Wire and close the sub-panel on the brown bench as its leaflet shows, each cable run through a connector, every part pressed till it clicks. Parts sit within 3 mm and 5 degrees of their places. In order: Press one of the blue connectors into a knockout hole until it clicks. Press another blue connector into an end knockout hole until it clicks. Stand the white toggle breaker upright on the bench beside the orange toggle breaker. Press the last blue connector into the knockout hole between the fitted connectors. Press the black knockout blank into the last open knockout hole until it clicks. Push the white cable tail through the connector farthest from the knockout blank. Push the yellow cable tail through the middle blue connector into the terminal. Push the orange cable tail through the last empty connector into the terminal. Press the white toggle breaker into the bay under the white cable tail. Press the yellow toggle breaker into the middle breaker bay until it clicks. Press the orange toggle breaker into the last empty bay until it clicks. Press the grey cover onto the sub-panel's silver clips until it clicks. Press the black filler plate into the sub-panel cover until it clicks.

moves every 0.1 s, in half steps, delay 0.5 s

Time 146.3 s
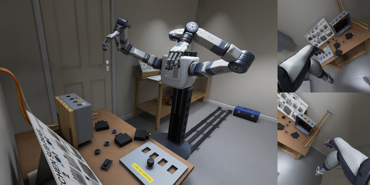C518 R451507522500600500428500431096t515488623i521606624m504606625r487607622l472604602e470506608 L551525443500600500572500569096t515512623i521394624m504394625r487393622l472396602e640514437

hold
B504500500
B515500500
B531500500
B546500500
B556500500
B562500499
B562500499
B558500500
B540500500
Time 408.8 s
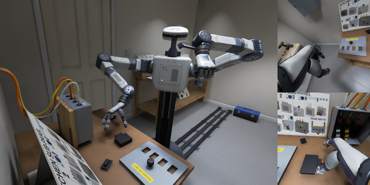C518 R477605409520587455414494449096t515491624i524602625m506603625r490540566l479539560e439529498 L572538403500600500508500600026t515481625i515425625m506457574r490460566l478461559e656498445

hold
hold
R501512496
R504524495
R506536494
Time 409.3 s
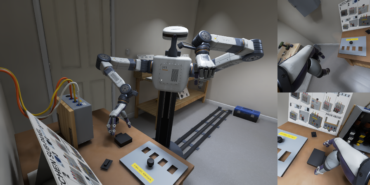C518 R482606407528590468424500435096t515491624i524602625m506603625r490540566l479539560e439529498 L572538403500600500508500600026t515481625i515425625m506457574r490460566l478461559e656498445

R507540492
R505540493
R504532495
R503524497
R503516499
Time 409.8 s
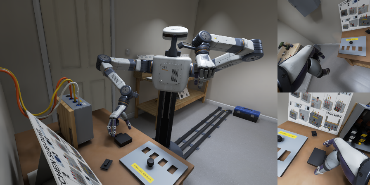C518 R482610406528590467424500435096t515491624i524602625m506603625r490540566l479539560e440532496 L572538403500600500508500600026t515481625i515425625m506457574r490460566l478461559e656498445

R501510498
hold
hold
hold
Rt500507500i500497500m500495500
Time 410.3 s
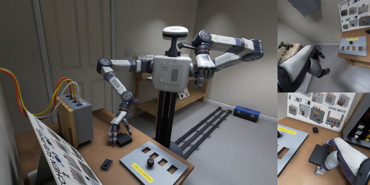C518 R483618405528590467424500435096t515491624i524602625m506603625r490540566l479539560e441536493 L572538403500600500508500600026t515481625i515425625m506457574r490460566l478461559e656498445

hold
Rt500506500i500497499m500495500
Rt500506500i500496499m500495500
Rt500507500i500495500m500495500
Rt500506500i500494500m500495500
Rt500506500i500494500m500495500
Rt500501500i500494500m500495500
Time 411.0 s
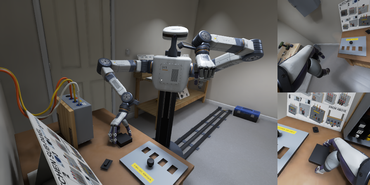C518 R483618405528590467424500435086t515498624i524599626m506599625r490540566l479539560e441537493 L572538403500600500508500600026t515481625i515425625m506457574r490460566l478461559e656498445

Rt500502500i500499500m500499500
Rt500511500i500496501m500497500r500500499l500500499
Rt501520500i499493501m500494500r500500497l500500497
Rt501524499i499489501m500490500l501500497
Rt501522499m500490499r500500497
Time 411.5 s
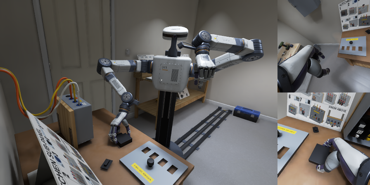C518 R483618405528590467424500435072t515504624i524591625m506592625r490540566l479539560e441537493 L572538403500600500508500600026t515481625i515425625m506457574r490460566l478461559e656498445

Ri499487500m500489499r500500497l501501498
Rl500500498
Ri499488500r500500497l500500498
Rl500500498
R499498502501500498500r500501497l500501498
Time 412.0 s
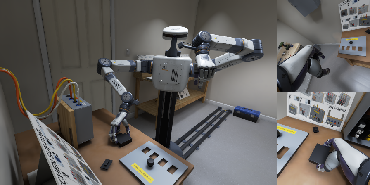C518 R483618405528590467424500435070t515507624i524591626m506592625r490540563l479539557e441536493 L572538403500600500508500600026t515481625i515425625m506457574r490460566l478461559e656498445

R499482502501504492500
R499464502502508484500r500501498l500501498
R497458501500516470500
R497466503500522458500e482490532
R496470505501526449500t502522498r499501499l500501499
R497472503501528449500
R498474506501528449500
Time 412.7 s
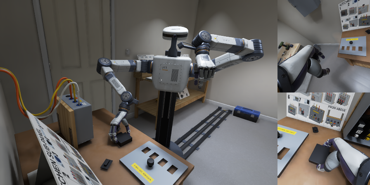C518 R483616405531589467423503436070t515506625i524591625m506591625r490541558l479541553e441536493 L572538403500600500508500600026t515481625i515425625m506457574r490460566l478461559e656498445

R498474506501526449500
R500474506501526449500
R502476507501528449500
R503482510504528448500e487508531
R505484510505528449500e490506528 Le499504497
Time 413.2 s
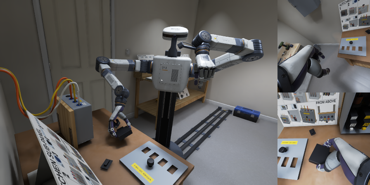C518 R484607406554573459418534453070t515506624i524591625m506591625r490542556l478542551e436534501 L572538403500600500508500600026t515481625i515425625m506457574r490460566l478461559e656499445

R505484510505528451500e491506526
R509488512507528451500
R511488512507530451500
R512492513509530452500
R512496513510530453500
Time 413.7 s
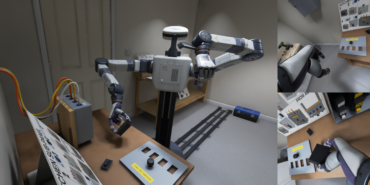C518 R485600407570542443435572474069t515507624i523591625m506591625r490542556l478542551e432537511 L572538403500600500508500600026t515481625i515425625m506457574r490460566l478461559e656498444

R514496514510528453500
R516500516512528453500
R517498517512530453500
R519502517515530452500
R520502516515528452500e499510510
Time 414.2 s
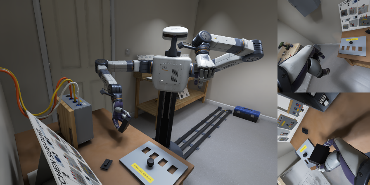C518 R487596409565518426467594493069t515507624i523591625m506591625r490542556l478542551e430541517 L572538403500600500508500600026t515481625i515425625m506457574r490460566l478461559e656499444

R518504515514528454500e499510510
R516504514514530454500e499510510
R517506512514530454500
R517506512514530454500
R517508512515530452500
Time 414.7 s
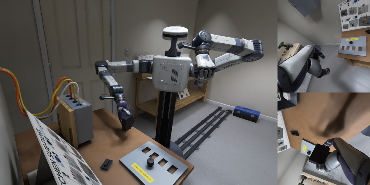C518 R491596413548503412509599508069t515507624i524591625m506591625r490542556l478542551e430544521 L572538403500600500508500600026t515481625i515425625m506457574r490460566l478461559e656499444

R513508511517530453500
R512510508517530453500
R511512506516530455500
R511514506517530453500
R509512505517530453500
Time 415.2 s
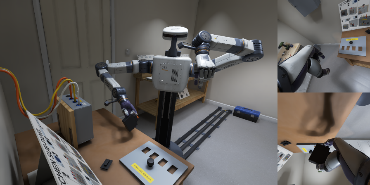C518 R494597416523500403550586512069t516507625i524591625m506591625r490542556l478542551e429549524 L572538403500600500508500600026t515481625i515425625m506457574r490460566l478461559e656499444

R509514503516530455500t500521498i500488500r500501499
R508516503516532455500
R506516502516532455500e519558517
R506514502516530455500e524558517
R506514500516530455500e531570520
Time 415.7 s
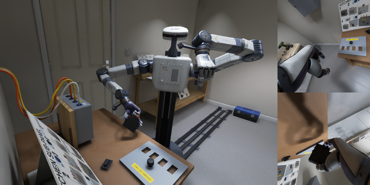C518 R496601417499511401582556505069t516507625i524591625m506591625r490542556l478542551e431562528 L572538403500600500508500600026t515481625i515425625m506457574r490460566l478461559e656499444

R504518501516530455500e539576522
R504522501514526460500e541574523
R502524501511520470500e542564519
R502522501507512481500
R500516500
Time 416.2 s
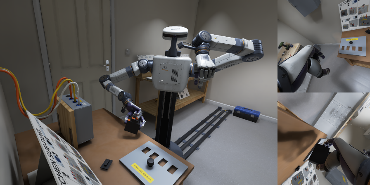C518 R497605418482527405596524489070t515506624i524591625m506591625r490543556l478542551e435574531 L572538403500600500508500600026t515481625i515425625m506457574r490460566l478461559e656499444

R502508501500502500500
R502502501
hold
hold
hold
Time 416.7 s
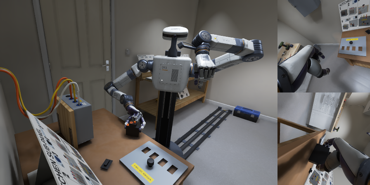C518 R497611418475542413596499472070t515506624i524591625m506591625r490543555l478542551e445591536 L572538403500600500508500600026t515481625i515425625m506457574r490460566l478461559e656499444

R500500500t500516499i499491500m500492499
Rt500505500i500497500m500497500
Rt500499500i500501500m500501500
Rt500497500i500503500m500504500
Rt500496500i500505500m500505500
Rt499488500i499508501m500510500r500499504l500498504
Rt500490500i500506500m500505500l500499503
